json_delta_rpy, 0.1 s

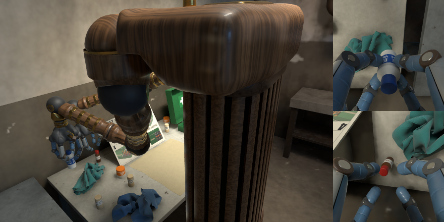R 793 -79 950, -4 -21 -98, 78 61 -16, 49, tips 0 -34 179, 35 0 179, 0 35 179, -35 0 179. L 659 141 1039, 0 0 -100, -62 78 0, 33, tips 0 27 179, 27 0 179, 0 -26 179, -27 0 178. Base. Camera -322 611 1678, 55 -73 -40, -81 -59 -5

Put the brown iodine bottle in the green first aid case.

{"right": {"position": {"x": 4.4, "y": -0.2, "z": -0.5}}, "left": {"grip": 0.09}}
